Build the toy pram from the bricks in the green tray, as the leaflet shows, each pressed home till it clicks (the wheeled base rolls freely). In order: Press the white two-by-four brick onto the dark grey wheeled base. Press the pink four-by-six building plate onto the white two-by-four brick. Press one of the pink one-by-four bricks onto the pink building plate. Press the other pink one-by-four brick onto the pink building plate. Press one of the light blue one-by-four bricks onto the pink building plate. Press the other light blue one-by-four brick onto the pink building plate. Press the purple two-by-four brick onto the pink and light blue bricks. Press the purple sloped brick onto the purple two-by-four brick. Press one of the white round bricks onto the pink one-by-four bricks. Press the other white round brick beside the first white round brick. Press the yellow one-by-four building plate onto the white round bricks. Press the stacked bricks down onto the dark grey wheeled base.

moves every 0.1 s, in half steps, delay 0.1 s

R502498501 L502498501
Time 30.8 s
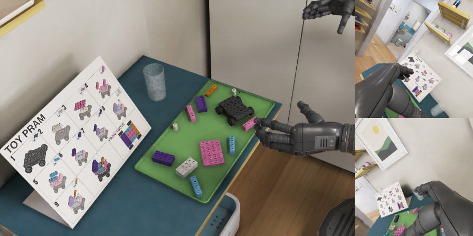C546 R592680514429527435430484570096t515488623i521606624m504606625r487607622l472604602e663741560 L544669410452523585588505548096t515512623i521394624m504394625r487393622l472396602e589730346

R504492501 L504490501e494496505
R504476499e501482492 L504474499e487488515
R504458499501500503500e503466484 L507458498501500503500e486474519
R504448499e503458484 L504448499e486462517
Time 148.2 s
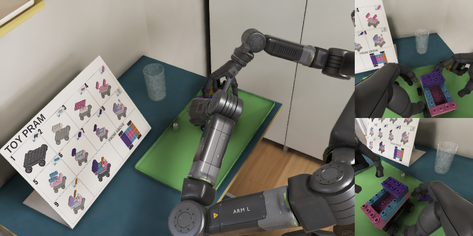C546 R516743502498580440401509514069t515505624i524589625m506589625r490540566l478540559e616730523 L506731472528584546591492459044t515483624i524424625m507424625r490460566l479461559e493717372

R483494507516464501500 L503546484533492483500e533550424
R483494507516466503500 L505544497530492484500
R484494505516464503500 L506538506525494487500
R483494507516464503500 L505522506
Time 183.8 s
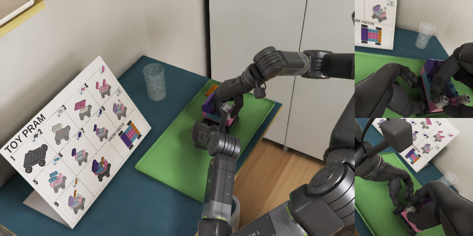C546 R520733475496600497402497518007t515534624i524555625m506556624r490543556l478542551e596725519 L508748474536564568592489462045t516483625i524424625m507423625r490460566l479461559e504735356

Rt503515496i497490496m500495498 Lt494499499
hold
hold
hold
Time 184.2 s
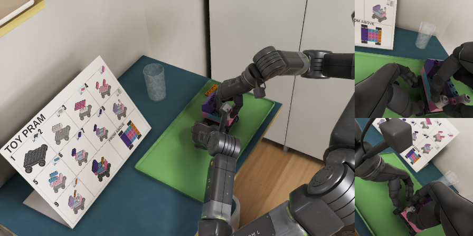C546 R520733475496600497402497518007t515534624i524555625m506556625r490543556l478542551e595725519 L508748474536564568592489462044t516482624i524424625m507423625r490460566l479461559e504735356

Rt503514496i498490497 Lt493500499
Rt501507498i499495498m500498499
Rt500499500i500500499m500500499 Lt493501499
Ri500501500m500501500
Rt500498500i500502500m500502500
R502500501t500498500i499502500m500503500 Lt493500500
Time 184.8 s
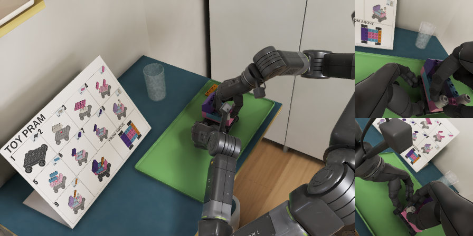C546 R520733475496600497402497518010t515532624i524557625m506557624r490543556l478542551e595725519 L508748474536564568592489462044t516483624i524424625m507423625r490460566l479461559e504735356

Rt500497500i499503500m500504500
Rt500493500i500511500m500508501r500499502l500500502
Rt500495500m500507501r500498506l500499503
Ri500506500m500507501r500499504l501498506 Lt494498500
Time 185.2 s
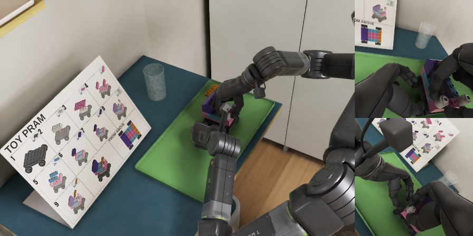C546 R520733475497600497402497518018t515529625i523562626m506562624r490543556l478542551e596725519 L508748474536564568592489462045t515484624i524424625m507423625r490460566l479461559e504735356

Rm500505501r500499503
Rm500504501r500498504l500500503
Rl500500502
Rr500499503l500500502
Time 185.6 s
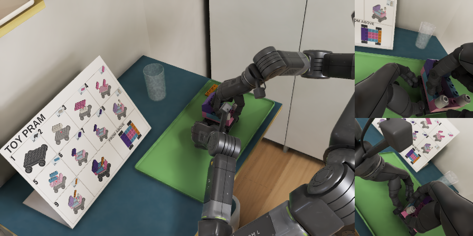C546 R520733475496600497402497518027t515526624i523568626m506568625r490540562l479540557e596725519 L508748474536564568592489462044t516483624i524424625m507423625r490460566l479461559e504735356

Rm501502500r500500502
R500494500
R500484500r500501501l500499501
R500476500m500499500
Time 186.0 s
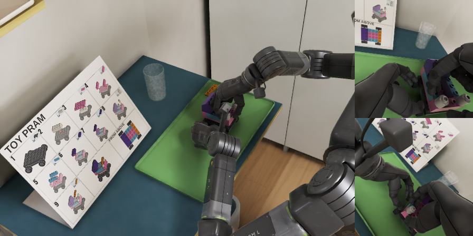C546 R520733475497600497402497518028t515525624i523568626m507570625r490539565l478540559e595725519 L508748474536564568592489462044t516483624i524424625m507423625r490460566l479461559e504735356

R503474499m499498500
R503482499
R500490500l501500500
hold
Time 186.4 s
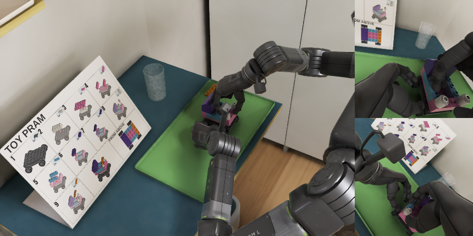C546 R520728475496600497402497518027t515525624i523568626m506568625r490540566l478539560e593723519 L508748474536564568592489462044t516483625i524424625m507423625r490460566l479461559e504735356

hold
R502500501
Rt500499500i500503500m500499499
Rt500490502i499513502m499489492
Rt500477502i496526502m499481477
Rt501469499i496528499m500477459
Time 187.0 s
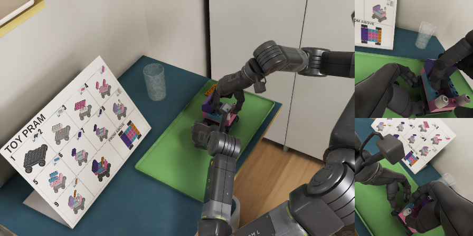C546 R520728475496600497402497518030t514523625i523572626m506565623r490540566l479539560e593723519 L508748474536564568592489462044t516483625i524424625m507423625r490460566l479461559e504735356

Rt501472497i495524496m501488464
Ri495514496m501495477
Rm501499491
Rm500500494
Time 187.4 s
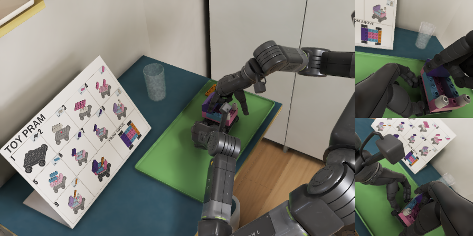C546 R520728475496600497402497518069t515490624i517604624m506544580r490540566l479539560e593723519 L508748474536564568592489462044t516483625i524424625m507423625r490460566l479461559e504735356

Rt500503501i499500500
R499486508500504500500t500510501i500494501
R497470524502510501500t500515501i500489502
R490464551502516501500t500512499i500489501e501470517
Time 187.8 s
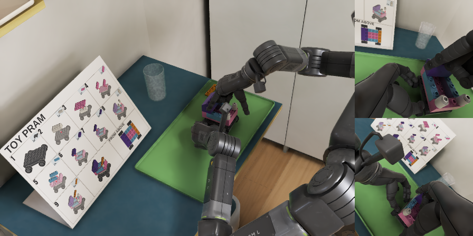C546 R520728476496600497402497519067t515492624i515604624m506544575r490540566l479539560e593722520 L508748474536564568592489462044t516483625i524424625m507423625r490460566l479461559e504735356

R483472581502518501500t500509495i500488496 Lt494500499
R480486603502518501500t500510488i498489489 Lt493501499
R481500605502516501500t500511484i499500499
R480512603502516501500t500510487i499508504
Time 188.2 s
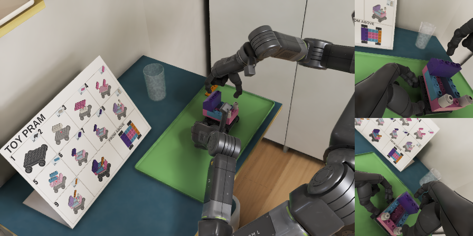C546 R516722491496600499405497531042t516508620i516586621m506544575r490540566l479539560e595717524 L508748474536564568592489462044t516483624i524424625m507423625r490460566l479461559e504735356

R479522600502516501500t501511492
R479536598502516501500t501510497
R481546593504516501500t502511499 Lt494499500
R485562579504516501500t501508500
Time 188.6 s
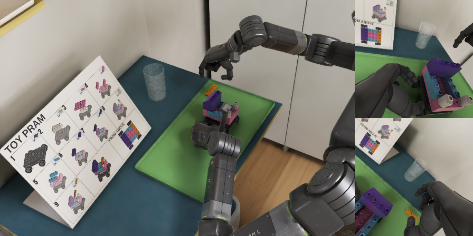C546 R512727513496600500409497542032t517522606i514594625m506544574r490540566l479539560e602717527 L508748474536564568592489462045t515483624i524424625m507423625r490460566l479461559e504735356

R488576563504518501500
R492582544502516501500 Lt494498500
R495576522502514501500
R498554508502510501500t500501500
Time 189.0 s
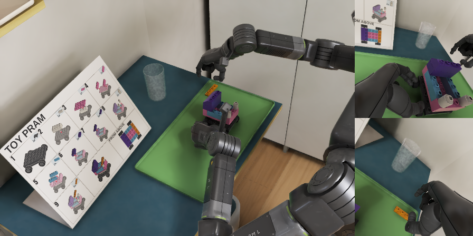C546 R509742527496600502415496552025t518529606i514594625m506544574r490540566l479539560e606722526 L508748474536564568592489462045t516483624i524424625m507423625r490460566l479461559e504735356

R500522500502506501500t500499500i501497500
Rt500496499i501492501m500500498r500500499l500500499
R501498498t499496500i500497500m501500500r500500501l500500499
Rt500499500i500494491l500501500 Lt494500499
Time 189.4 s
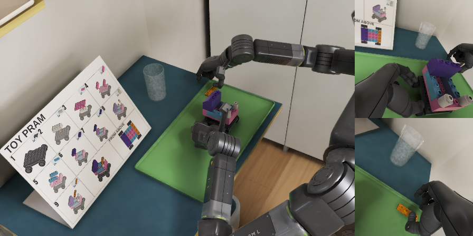C546 R509749528496600503418495556024t518529606i515591625m506544574r490540566l479539560e606725524 L508748474536564568592489462043t516482625i524424625m507423625r490460566l479461559e504735356

Ri500490483m500500501r500500501l500500501
Rt500502500i501490483
R504498501i501490490 Lt494500500
R507500504i502490497
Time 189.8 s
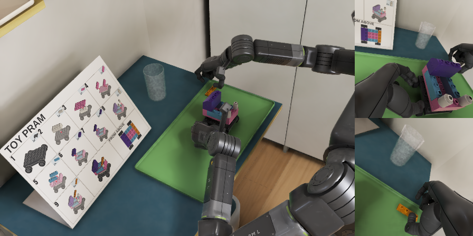C546 R509750528496600503418495556018t517528606i516579610m506544574r490540567l479539560e606725524 L508748474536564568592489462044t516482624i524424625m507423625r490460566l479461559e504735356

R507502504500502500500t500494500i502488500
R505500504i502488500
Rt500498500i500499500r500500499l500500499
Rt500506499i500498499m500500498r500500497l500500498 Lt494500500
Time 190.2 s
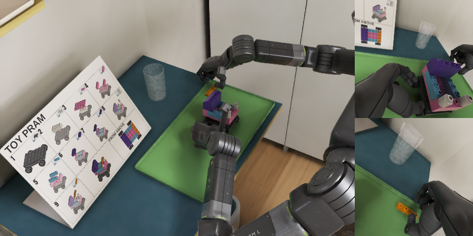C546 R510750529496600503418495557015t517524606i518565608m506544574r490540567l479539560e607725524 L508748474536564568592489462044t516483624i524424625m507423625r490460566l479461559e504735356

Rt500503500i500497500m500499500r500500499l501500500
Rt500504500m500500501r500500501l500500501
Rt500503501m500500501l500500501
Rt500504500
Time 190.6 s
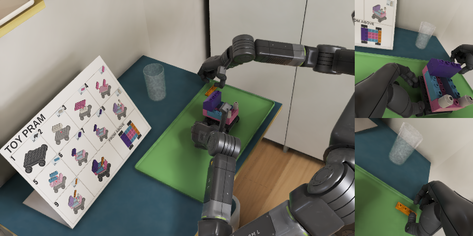C546 R510750529496600503418495557010t517528606i518562608m506543574r490540565l479539559e607725524 L508748474536564568592489462045t516483625i524424625m507423625r490460566l479461559e504735356

Rt500503500
Rt500500499i500498499 Lt494499499
R501504498t501502498i501495498m500500498r500500498l500500498
R501516498t501500500i500499500m500501500r499500500l501500500e504502501
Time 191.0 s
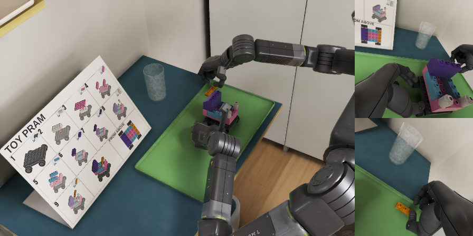C546 R510750529496600503418495557006t517532606i518561608m506543574r490540566l479539560e607725524 L508748474536564568592489462045t515484625i524424625m507423625r490460566l479461559e504735356

R500524500t500503500i500498500m500500499r500500499l500500499 Lt494498499
R502522501t500501501i499503501m500500501r500500501l500500501 Lt494498500
R501518498
R501512498
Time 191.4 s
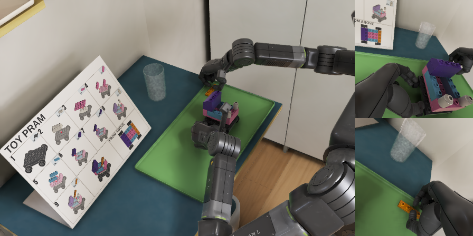C546 R510754529496600503418495557003t518533606i518559607m506543573r490540565l478539559e608726524 L508748474536564568592489462045t515483624i524423625m507423625r490460566l479461559e504735356

R500506500
hold
hold
hold
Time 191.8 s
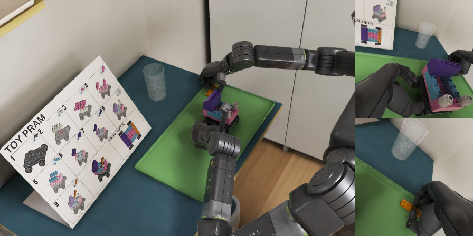C546 R510756529496600503418495557004t518534606i518561608m506543574r490540566l478539560e608727524 L508748474536564568592489462044t516483625i524423625m507423625r490460566l479461559e504735356

Rt500505500i501495500
hold
hold
Ri500495500
Ri500495500
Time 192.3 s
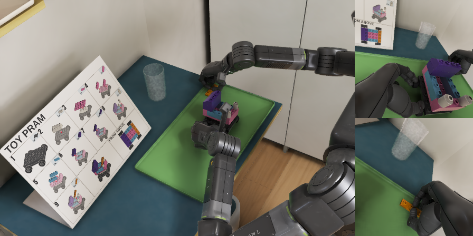C546 R510756529496600503418495557000t518538606i519557608m506543574r490540566l478539560e608727524 L508748474536564568592489462044t516482625i524423625m507423625r490460566l479461559e504735356

hold
Rt500498499i500499499
Rt500502498i500497498m500500499r500500498l501500498
Rt501505496i501495496m500500497r500500497
